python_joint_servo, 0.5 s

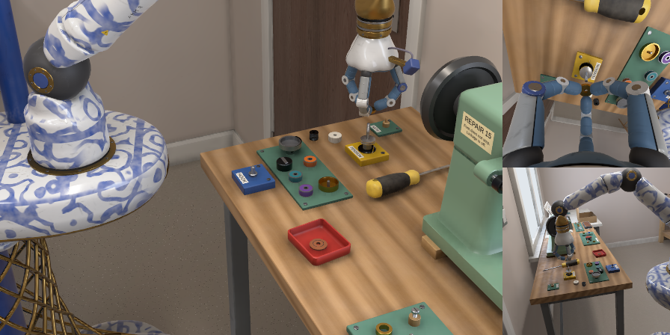R joints 23 42 36 77 -25 68 -169, 605 -15 97, 1 0 -100, -100 -6 0, 15, tips 0 -16 133, 13 8 133, -13 8 133. Torso joints 499. Base. Camera 306 -1210 738, 6 85 -53, 100 -8 -3
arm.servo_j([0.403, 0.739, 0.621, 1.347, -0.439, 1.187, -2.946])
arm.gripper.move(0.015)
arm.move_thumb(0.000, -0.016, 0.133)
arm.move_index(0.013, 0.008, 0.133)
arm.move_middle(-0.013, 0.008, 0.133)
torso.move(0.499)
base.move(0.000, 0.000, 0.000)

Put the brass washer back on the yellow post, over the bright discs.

arm.servo_j([0.399, 0.769, 0.606, 1.379, -0.456, 1.130, -2.932])
arm.gripper.move(0.000)
arm.move_thumb(0.000, -0.014, 0.132)
arm.move_index(0.009, 0.006, 0.130)
arm.move_middle(-0.008, 0.005, 0.130)
